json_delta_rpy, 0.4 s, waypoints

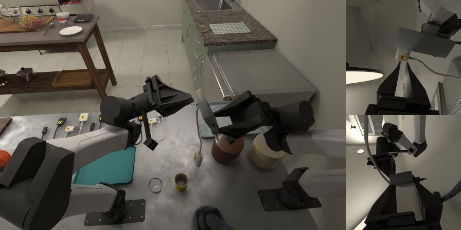R 192 -24 285, -18 93 32, -97 -10 -23, 43. L 218 47 354, 4 -92 40, 28 -38 -88, 15. Camera -93 99 640, 67 -3 -74, -7 -100 -3

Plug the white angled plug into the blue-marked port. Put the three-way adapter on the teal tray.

{"right": {"grip": 0.45}, "left": {"position": {"x": 24.2, "y": -7.2, "z": 17.4}, "rotation": {"roll": -0.6, "pitch": -0.9, "yaw": -0.4}}}
